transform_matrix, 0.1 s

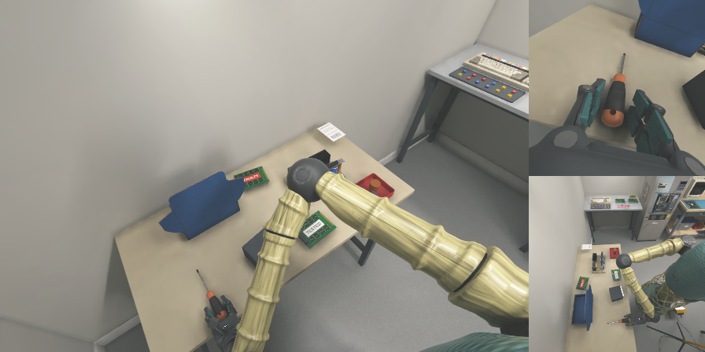R 607 205 34, 82 -6 -57, -8 -100 -1, 49. Base. Camera 290 169 970, 53 -35 -77, -63 -77 -9
matrix: 0.572 -0.076 0.816 0.607 -0.050 -0.997 -0.058 0.205 0.818 -0.008 -0.575 0.034; gripper: 0.049
base: 0.000 0.000 0.000

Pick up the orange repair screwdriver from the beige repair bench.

matrix: 0.573 -0.074 0.816 0.609 -0.050 -0.997 -0.056 0.205 0.818 -0.009 -0.575 0.029
